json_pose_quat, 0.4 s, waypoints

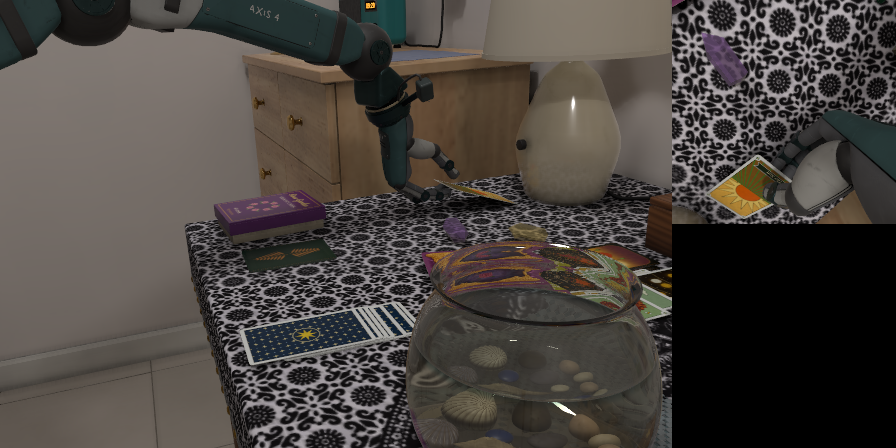R 820 -234 44, 79 -39 -48, -36 33 -87, 13, tips 15 33 124, 21 61 126, 5 60 125. Base. Camera 49 -718 290, 69 65 -32, 67 -74 -6
{"arm": {"position": [0.820, -0.234, 0.044], "rotation": [0.298, -0.401, 0.761, -0.415], "gripper": 0.013, "thumb": [0.015, 0.033, 0.124], "index": [0.021, 0.061, 0.126], "middle": [0.005, 0.060, 0.125]}, "base": [0.000, 0.000, 0.000]}

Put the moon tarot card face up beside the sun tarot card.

{"arm": {"position": [0.805, -0.225, 0.043], "rotation": [0.299, -0.402, 0.760, -0.414]}}
